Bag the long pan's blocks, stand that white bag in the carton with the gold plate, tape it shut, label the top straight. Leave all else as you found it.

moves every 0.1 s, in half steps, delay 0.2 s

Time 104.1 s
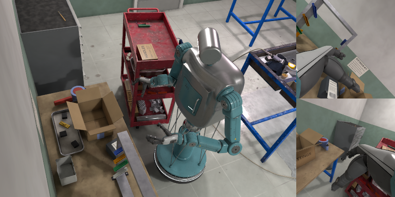C547 R520836574458589484444488582096t515488623i521606624m504606625e586839611 L543807468418495558557505582096t515512623i521394624m504394625e665832466

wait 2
R496498502500500503500
R488494506500502507500
R480492510499504512500e508500503
R475488513498504516500e512500504
R468482518499504522500e511500509
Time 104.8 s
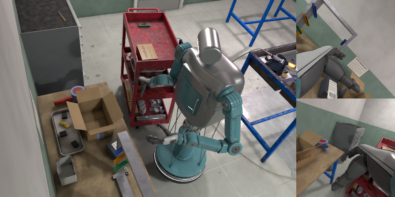C547 R518835575454587484445487583096t515488623i521606624m504606625e586839612 L543807468418495558557505582096t515512623i521394624m504394625e665832466

R462476524501504526500e510498513
R457472527501504528500e513498513
R456466532502504534500e516498515
R454460533504502538500e517498518
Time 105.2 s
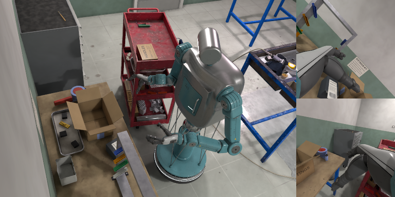C547 R510831579440579485451479584096t515488623i521606624m504606625e588839613 L543807468418495558557505582096t515512623i521394624m504394625e665832466

R455454536507500540500e518496519
R456450537508498542500e521494521
R461446538512496544500e523492523
R466444534514492544500e525492524
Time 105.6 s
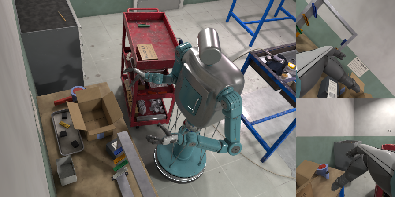C547 R499821587421560488459463584096t515488623i521606624m504606625e591838617 L543807468418495558557505582096t515512623i521394624m504394625e665832466

R472442529517486543500e526492525
R477444523521482541500e525492527
R483450515526478538500e525490527
R490460507531474532500e528488526
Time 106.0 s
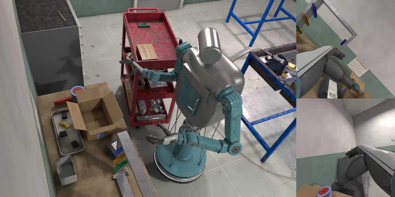C547 R492808594407534486468443575096t515488623i521606624m504606625e596837622 L543807468418495558557505582096t515512623i521394624m504394625e665832466

R496470502535468527500e529486528
R502480501535466520500e531484529
R507490508535466514500e528482529
R512496517535466507500e528482529
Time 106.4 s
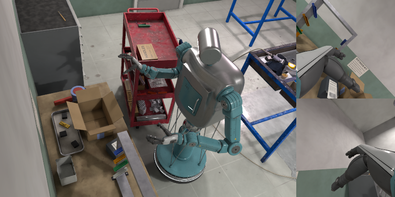C547 R490799595406518472470420552096t515488623i521606624m504606625e602834628 L543807468418495558557505582096t515512623i521394624m504394625e665832466

R517502528536466500500e529480528
R522506534535468494500e529478528
R528516542537472485500e528476526
R533526548535476477500e528476526
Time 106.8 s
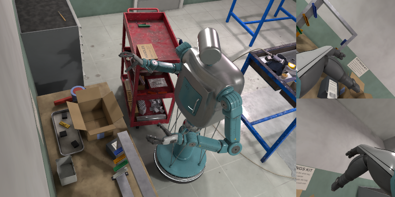C547 R493799599414525455463410521096t515488623i521606624m504606625e608830634 L543807468418495558557505582096t515512623i521394624m504394625e665832466

R539534555535480471500e528474526
R545538560534482466500e526472525
R550540566533488460500e526472525
R555540573531494456500e526472522
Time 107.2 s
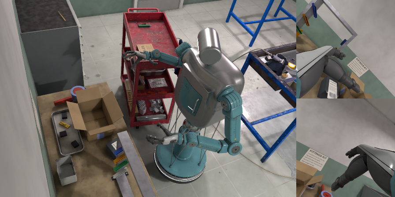C547 R502807611432555452443419487096t515488623i521606624m504606625e615823641 L543807468418495558557505582096t515512623i521394624m504394625e665832466

R560536576528498456500e524472521
R564528577527504455500e523472520
R567524577524508455500e521472519
R568516575521510456500e518472519
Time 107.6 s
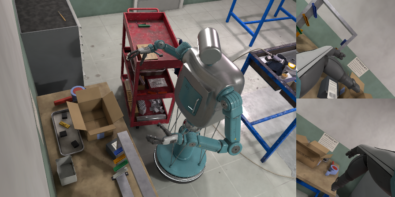C547 R516816628455583466421446471096t515488623i521606624m504606625e621817646 L543807468418495558557505582096t515512623i521394624m504394625e665832466

R569510571519512459500e516474515
R565506563518516463500e516478512
R562502557516516467500e514480511
R555496550512514471500e511480511
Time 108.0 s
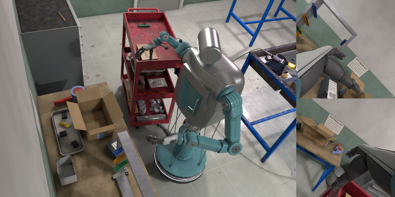C547 R530819643477595480408472473096t515488623i521606624m504606625e624813648 L543807468418495558557505582096t515512623i521394624m504394625e665832466

R550494541511514476500e508482509
R543494533509512479500e510486507
R535494527508510483500e505488506
R525494519504508488500e504492505
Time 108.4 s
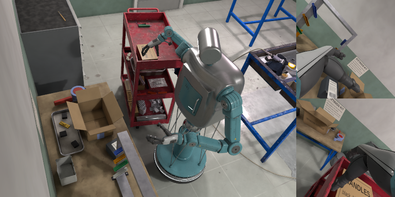C547 R542818653495599491402494482096t515488623i521606624m504606625e627809650 L543807468418495558557505582096t515512623i521394624m504394625e665832466

R514496511503506492500e505494504
R506498505e502496501
hold
hold
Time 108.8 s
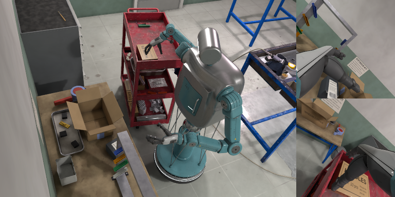C547 R547817657503600494401502487096t515488623i521606624m504606625e628807651 L543807468418495558557505582096t515512623i521394624m504394625e665832466

hold
R500494500e506486505 L500494500
R500480500e517460511 L500478500e498488516
R500464500e522438514 L502462501e495476526
R502458501e521432516 L502456501e495468526
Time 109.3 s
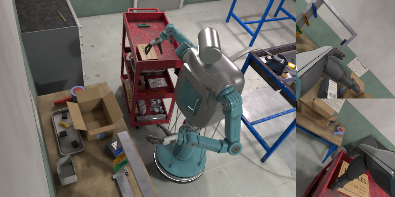C547 R548817657503600494401502487096t515488623i521606624m504606625e628806651 L543807468418495558557505582096t515512623i521394624m504394625e664832466

R500462500e517436513 L500462500e497466520
R498474499e514450511 L498476499e497476518
Re511470506 Le496492515
R500498500
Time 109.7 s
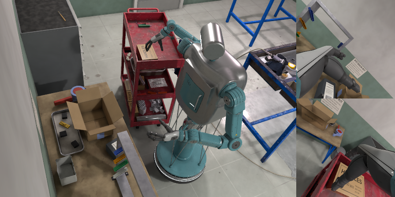C547 R548808657503600494401502487096t515488623i521606624m504606625e632792655 L543798468418495558557505582096t515512623i521394624m504394625e663825471

hold
hold
hold
B501499503
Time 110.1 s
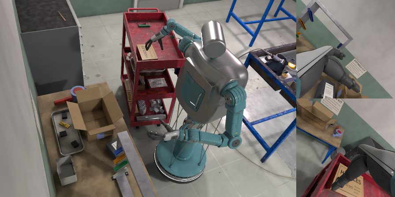C547 R548807657503600494401502487096t515488623i521606624m504606625e634788655 L543797468418495558557505582096t515512623i521394624m504394625e663825473

B504495511
B507491521
B511486530
B514482539
B517479547
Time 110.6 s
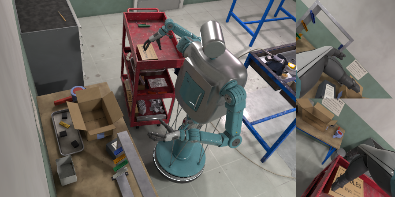C547 R542807655503600494401502484096t515488623i521606624m504606625e628788656 L543797466416495555555505584096t515512623i521394624m504394625e663824475

B520476555
B523473561
B525471567
B527469572
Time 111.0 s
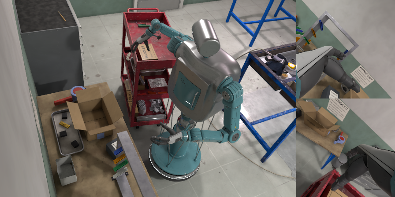C547 R518807646504600495405502470096t515488623i521606624m504606625e603788659 L546797459410495542542505591096t515512623i521394624m504394625e663824485

B528468575
B529467577
B530467579
B530467579
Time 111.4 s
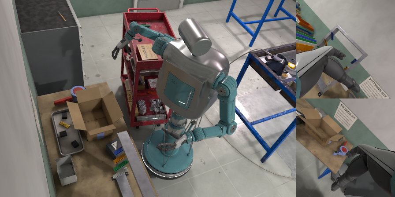C547 R483807625505600496413502450096t515488623i521606624m504606625e563788657 L552797448402495522521505598096t515512623i521394624m504394625e661824500

B529467577
B527468574
B526470570
B524472565
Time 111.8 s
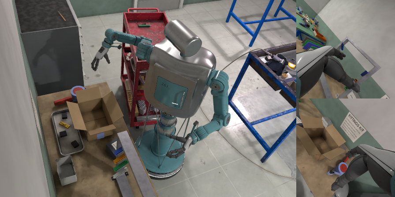C547 R449807589506600497430502428096t515488623i521606624m504606625e513788639 L562797437400495494494505600096t515512623i521394624m504394625e652824518

B522474559
B520477553
B517480545
B513484537
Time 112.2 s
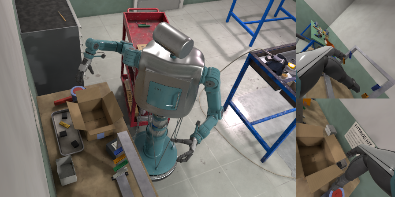C547 R432807561506600498444502417096t515488623i521606624m504606625e490788625 L570797432403495477477505597096t515512623i521394624m504394625e646824526

B509488528
B506492518
B503496508
hold
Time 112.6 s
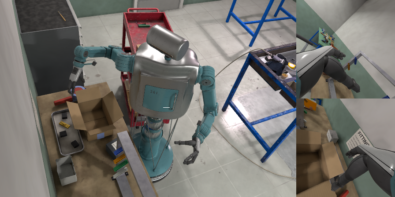C547 R423807541507600499454502411096t515488623i521606624m504606625e474788611 L576797429406495466465505594096t515512623i521394624m504394625e640824531

hold
hold
hold
hold
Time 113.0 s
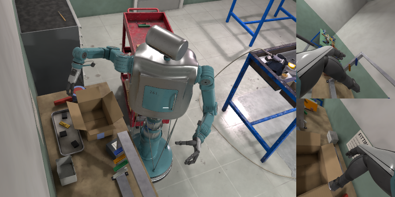C547 R423807539506600499455502411096t515488623i521606624m504606625e472788609 L577797429407495464464505593096t515512623i521394624m504394625e640824532

L504506501502500497500
L516528502505500486500e510496510
L535560510513502470500e524490521
L557590524522506451500e540482533
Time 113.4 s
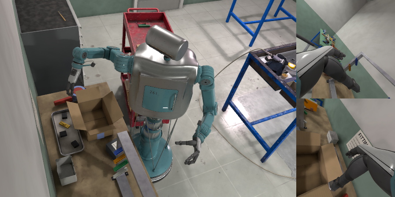C547 R423807539506600499455502411096t515488623i521606624m504606625e472788609 L577797429407496464464504593096t515512623i521394624m504394625e640824532

L577610544529512439500e550472543
L590616567532522432500e556464548
L596608589531532430500e560458546
L595588603530540435500e558454542
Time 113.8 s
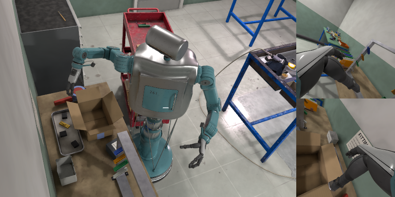C547 R423807539506600499455502411096t515488623i521606624m504606625e472788609 L589816435410531471469501595096t515512623i521394624m504394625e647821539

L588564605530546445500e553454533
L574540594526544457500e543456523
L554522574519536469500e532466514
L532510547511524483500e520480507
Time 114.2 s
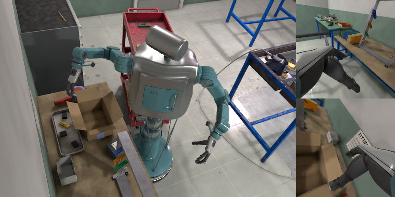C547 R423807539506600499455502411096t515488623i521606624m504606625e472789609 L610837457431572505495488599096t515512623i521394624m504394625e659811548

L513504520506510492500
hold
hold
R490512500500496500500t500502501i500498501m500498500e494516488
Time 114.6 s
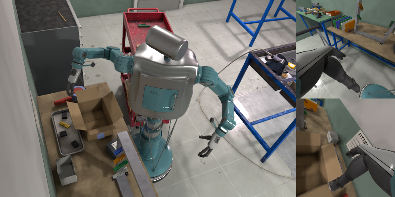C547 R423807539506600499455502411096t515488623i521606624m504606625e472789609 L618841469445580523510479597096t515512623i521394624m504394625e664806551

R478526499500492500500t500507501i500493501m500492500e489540471
R458546496500488500500t500511501i500489501m500488500e481558455
R445562493499482502500t500512500i500487500m500488500e474548455
R436574491499478502500t500512500i500489500m500488500 L500500500
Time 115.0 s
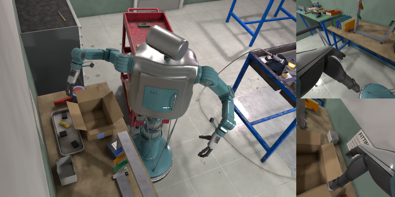C547 R420810539507600499458502409096t515491624i521602625m504603625e471793607 L618840469446581524510478597096t515512623i521394624m504394625e664806551

R434578494499476502500t500511500i500490500m500488500
R432578496499476502500t500511500m500496500
R434580494499476502500t500502500i500499500m500499500
R441584498500472503500t500504500i500497500m500498500
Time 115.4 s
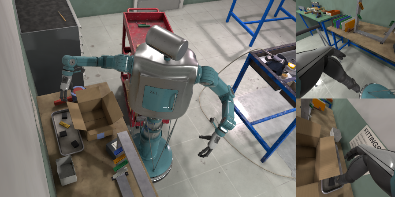C547 R407825537507600499472501404066t515506624i521587626m504587625e464800598 L618840469446581524510478597096t515512623i521394624m504394625e664806551

R454588505500468503500t501517498i500488499m500492499
R469586511499466502500t499500500i500499500m500498500
R482580517500466500500t500495500
R494574521500466500500
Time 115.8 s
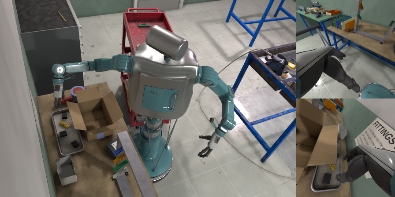C547 R395843537506600500493500400051t515515624i521580625m504583625e454801591 L618840468446581524510478597096t515512623i521394624m504394625e664806551

R501566521500466500500
R505548516502474501500t500499500
R504530511502484501500
R504514505
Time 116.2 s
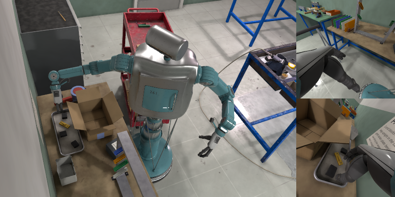C547 R393860542507600501521499402057t515511624i521583626m504583625e447801583 L618840469446581524510478597096t515512623i521394624m504394625e664806551

R502504501500498500500
hold
hold
R500508497
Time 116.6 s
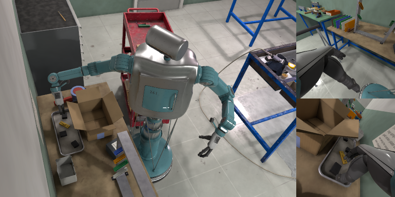C547 R394863543507600501526500403058t515511624i521583626m504583625e447801582 L618840469446581523510478597096t515512623i521394624m504394625e664806551

R500520493
R504536488
R505544486
R504544491
R502538494
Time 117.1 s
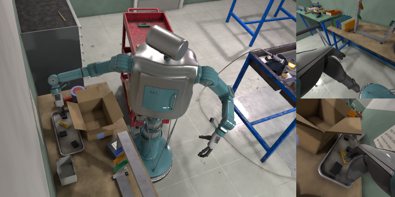C547 R394867541507600501526500403058t515511624i521583626m504583625e447802580 L618840469446581523510478597096t515512623i521394624m504394625e664806551

R501528498
R500520500
R500512500
hold
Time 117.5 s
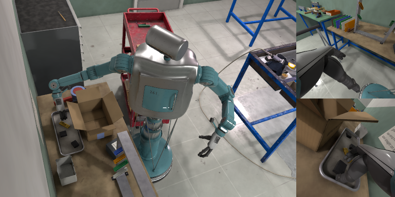C547 R395876540507600501526500403057t515511624i521583626m504583625e446805576 L618840468446581523510478597096t515512623i521394624m504394625e664806551

hold
hold
Rt500505500i500495500m500495500
hold
Rt500505500i500495500m500495500
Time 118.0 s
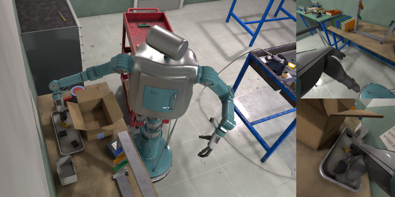C547 R395877540507600501526500403057t515511624i521583626m504583625e446805575 L618840469446581523510478597096t515512623i521394624m504394625e664806551

Rt500504500i500495500m500495500
Rt500504500i500495500m500495500
Rt500504500i500495500m500495500
Rt500504500i500494500m500495500
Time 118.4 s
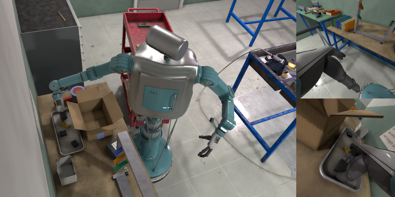C547 R395877540507600501526500403044t515517624i521576626m504576625e446805575 L618840469446581523510478597096t515512623i521394624m504394625e664806551

Rt500499500i500499500m500499500
Rt500506499i500496499m500499499
Rt500513498i500493498m500497499
Rt501517497i500490498m500496499
Rm500495499
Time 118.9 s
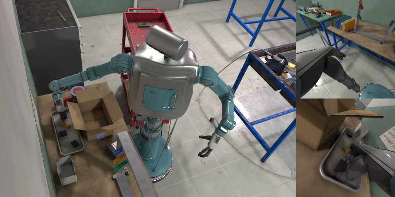C547 R395877540507600501526500403040t515518624i521572625m504573625e446805575 L618840469446581523510478597096t515512623i521394624m504394625e664806551

Rt501516497i499489498m500494499
hold
hold
hold
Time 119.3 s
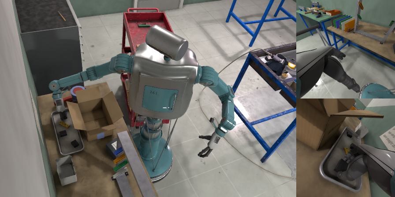C547 R395877540507600501526500403038t515519624i521572625m504573625e446805575 L618840469446581523510478597096t515512623i521394624m504394625e664806551

R500492500
R500476500
R499452492
R494426478
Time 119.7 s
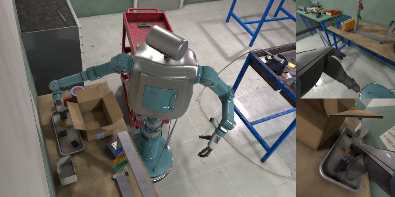C547 R395876540507600501526500403038t515519624i521572625m504573625e446805576 L618840469446581523510478597096t515512623i521394624m504394625e664806551

R495414461502498501500
R495416444500496503500
R498432423496496502500
R503454407492498504500
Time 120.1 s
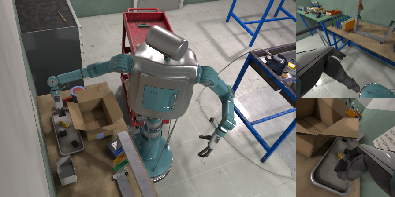C547 R394862535506600502526500404038t515519624i521572625m504572625e446802580 L618840469446581523510478597096t515512623i521394624m504394625e664806551

R508470398487500507500
R510476395483500509500
R512480396479498511500
R513482397473496512500
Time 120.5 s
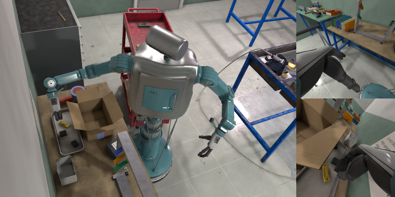C547 R394851516502600497528497404038t515519624i521572625m504572625e443802576 L618840468446581524510478597096t515512623i521394624m504394625e664806551

R514484400467496513500
R516486404466496514500
R519490403469494514500
R521492400473492512500
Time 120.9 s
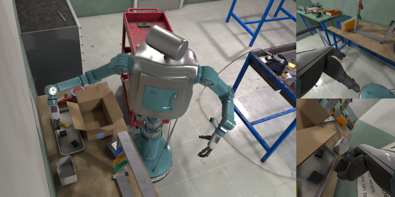C547 R397847493494597479531481407038t515519624i521572625m504572625e445808568 L618840469446581524510478597096t515512623i521394624m504394625e664806551

R525494398482490507500
R529496396496490502500
R533496394506488499500
R538498395512488497500
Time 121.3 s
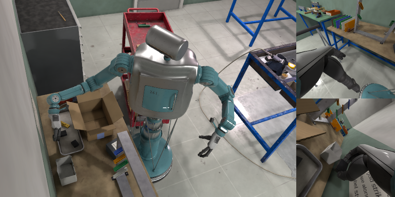C547 R401845471488591460538467414038t515519624i521572625m504572625e447813557 L618840469446581524510478597096t515512623i521394624m504394625e664806551

R547504402514492495500
R561510413509496494500
R564528426505498494500
R556548440501500496500
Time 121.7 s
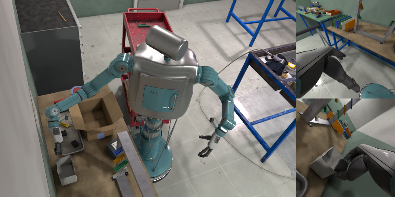C547 R410845449493594466544473415038t515519624i521572625m504572625e443810540 L618840468446581524510478597096t515512623i521394624m504394625e664806551

R538566454498500496500
R516580467
R502582474
R497574480
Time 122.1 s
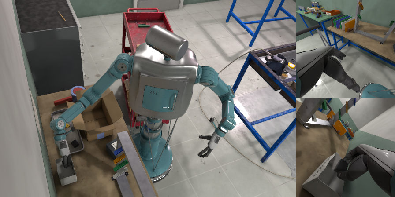C547 R421855435496595468544473414038t515519624i521572625m504572625e448812529 L618840468446581524510478597096t515512623i521394624m504394625e664806551

R497560485
R500544490
R500524493
R500510497t502516497i500490498m500494498
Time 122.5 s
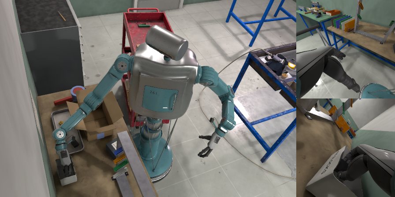C547 R421871431497595468544472415038t515519624i521572625m504572625e451811519 L618840468446581523510478597096t515512623i521394624m504394625e664806551

Rt501517497i500488498
hold
hold
Rt501515497i500490498m500495499
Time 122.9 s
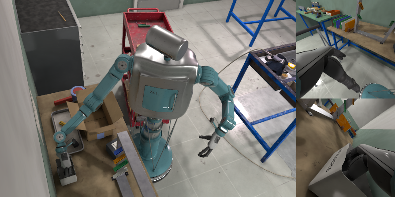C547 R421874430497595468544472415038t515519624i521572626m504572625e451809515 L618840469446581523510478597096t515512623i521394624m504394625e664806551

Rt501508499i500497499m500500499
Rt500499500i500505500m500505500
Rt500496500i500507500m500506500
Rt500495500i500506499m500505500
hold
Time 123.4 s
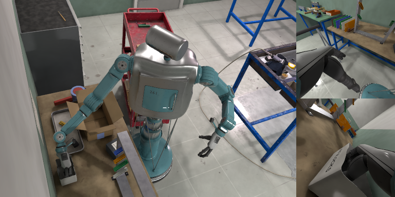C547 R421874430497595468544472415040t515519624i521574626m504574625e451810516 L618840469446581523510478597096t515512623i521394624m504394625e664806551

Rt500499500i500501500m500501500
hold
hold
hold
R499492502
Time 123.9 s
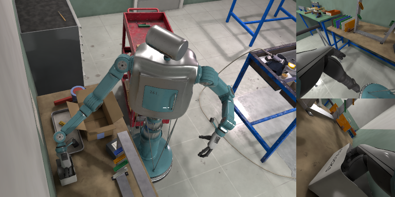C547 R421874430497595468544472415049t515515624i521579625m504579625e451810516 L618840469446581523510478597096t515512623i521394624m504394625e664806551

R501480506
R501462511
R501440516
R501424521
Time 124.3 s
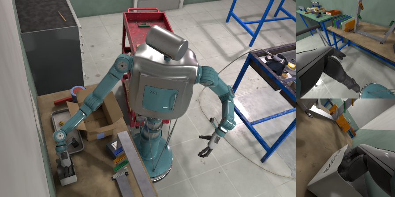C547 R422871431496595468544473415049t515515624i521579626m504579625e451810518 L618840468446581524510478597096t515512623i521394624m504394625e664806551

R503418522
R498426532499498502500
R488442546497494508500
R479464564494492511500
